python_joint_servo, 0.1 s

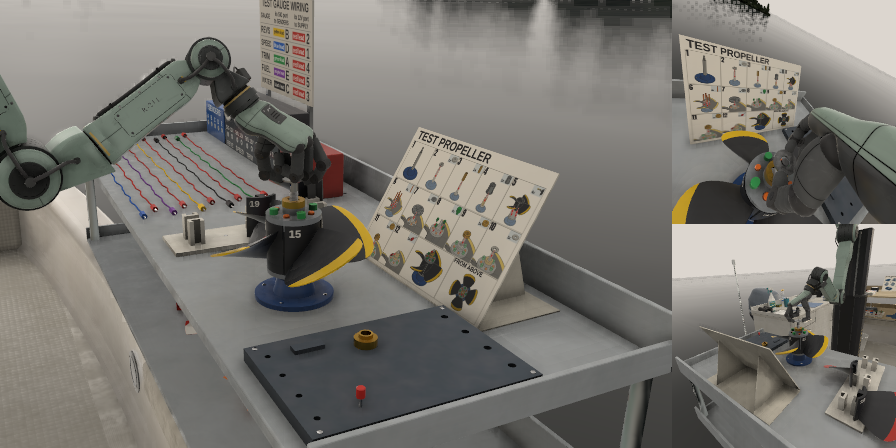R joints -4 13 110 -21 -89 47, 652 -17 1097, 16 13 -98, 70 -71 2, 20, tips 23 29 129, 23 82 131, 8 52 81, -14 50 72. Torso joints 832. Base. Camera 149 -1184 1466, 43 84 -33, 89 -45 1
arm.servo_j([-0.063, 0.230, 1.921, -0.370, -1.551, 0.818])
arm.gripper.move(0.020)
arm.move_thumb(0.023, 0.029, 0.129)
arm.move_index(0.023, 0.082, 0.131)
arm.move_middle(0.008, 0.052, 0.081)
arm.move_ring(-0.014, 0.050, 0.072)
torso.move(0.832)
base.move(0.000, 0.000, 0.000)

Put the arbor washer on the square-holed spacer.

arm.servo_j([-0.064, 0.220, 1.906, -0.371, -1.526, 0.828])
arm.gripper.move(0.017)
arm.move_thumb(0.022, 0.029, 0.127)
arm.move_index(0.023, 0.079, 0.129)
arm.move_middle(0.008, 0.053, 0.081)
arm.move_ring(-0.014, 0.050, 0.071)
